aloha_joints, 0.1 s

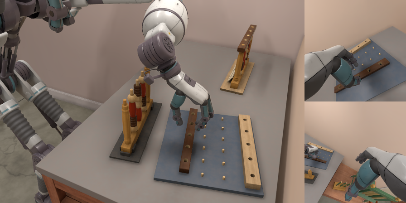R joints 130 64 -49 105 -98 107 -144, 644 -392 511, 0 0 -100, 100 0 0, 119, tips 21 -14 152, 30 130 154, 6 130 155. L joints 126 22 -101 96 56 -81 95, 812 -42 94, -1 0 -100, -97 -25 1, 38, tips 22 -28 153, 34 -86 154, 9 -86 154. Torso joints 379. Base. Camera 1012 -674 627, -38 73 -57, 89 46 0
[2.200, 0.383, -1.767, 1.679, 0.985, -1.413, 1.650, 0.32, 0.022, -0.028, 0.153, 0.034, -0.086, 0.154, 0.009, -0.086, 0.154, 2.261, 1.121, -0.864, 1.840, -1.717, 1.866, -2.522, 1.00, 0.021, -0.014, 0.152, 0.030, 0.130, 0.154, 0.006, 0.130, 0.155, 0.379, 0.000, 0.000, 0.000]

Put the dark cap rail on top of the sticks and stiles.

[2.185, 0.379, -1.792, 1.675, 0.956, -1.386, 1.673, 0.34, 0.022, -0.029, 0.153, 0.034, -0.089, 0.155, 0.008, -0.087, 0.154, 2.263, 1.121, -0.862, 1.840, -1.715, 1.867, -2.522, 1.00, 0.021, -0.014, 0.152, 0.030, 0.130, 0.154, 0.006, 0.130, 0.155, 0.378, 0.000, 0.000, 0.000]
